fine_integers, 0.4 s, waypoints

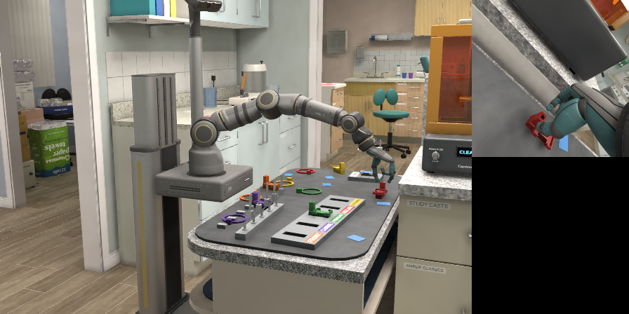R 707 37 64, 0 0 -100, 100 -7 0, 15, tips 13 20 104, 13 59 105, 5 37 63. Base. Camera 970 -1709 481, -41 89 -19, 91 42 -1
70662,3712,6353,22946,21443,-38,1547,1285,1976,10439,1280,5894,10514,541,3672,6269,0,0,0

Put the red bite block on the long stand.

70592,3679,4877,22951,21435,-33,1573,1292,1982,10438,1273,5907,10512,537,3678,6301,7,3,0
